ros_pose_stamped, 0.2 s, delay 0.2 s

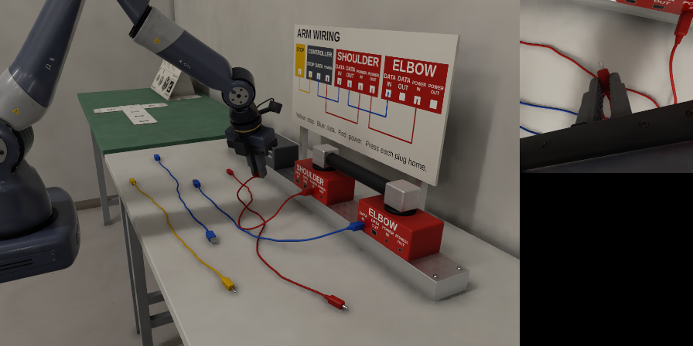R 589 -45 100, 29 17 -94, 48 -88 -1, 12. Base. Camera 171 -921 467, 40 84 -36, 90 -43 0
pose: {position: {x: 0.5886, y: -0.0450, z: 0.0999}, orientation: {x: -0.955, y: -0.243, z: -0.165, w: 0.046}}
gripper: {position: 0.0117}
base: {forward: 0.0000, left: 0.0000, turn_left: 0.000}

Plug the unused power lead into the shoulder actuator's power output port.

pose: {position: {x: 0.6257, y: -0.1332, z: 0.0831}, orientation: {x: -0.985, y: -0.021, z: -0.169, w: 0.004}}
gripper: {position: 0.0000}
